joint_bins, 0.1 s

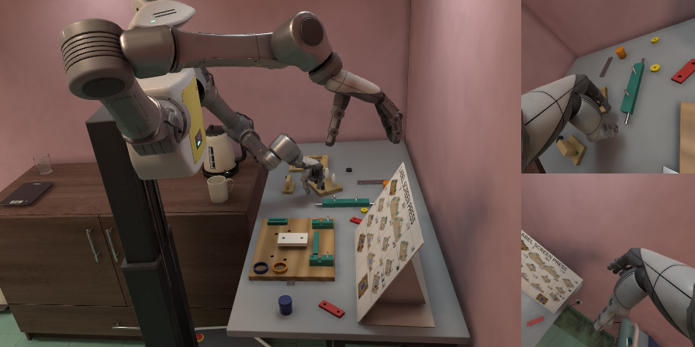R joints 1 128 11 123 103 -49 45, 535 -411 555, 0 0 -100, 100 0 0, 104, tips 9 -10 133, 25 112 135, 7 113 135, -11 113 131. L joints 15 43 -59 125 -2 -101 102, 466 246 77, 1 -1 -100, -79 -61 0, 18, tips 15 -26 134, 17 -73 135, 7 -47 80, -11 -43 71. Torso joints 909. Base. Camera 399 -1259 922, -7 89 -45, 99 3 -11

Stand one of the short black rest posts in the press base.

128 128 128 128 128 128 128 255 128 128 128 128 128 128 128 128 128 128 128 128 126 131 137 123 135 128 132 40 128 124 128 128 131 127 128 128 127 128 128 128 129 128 128 128
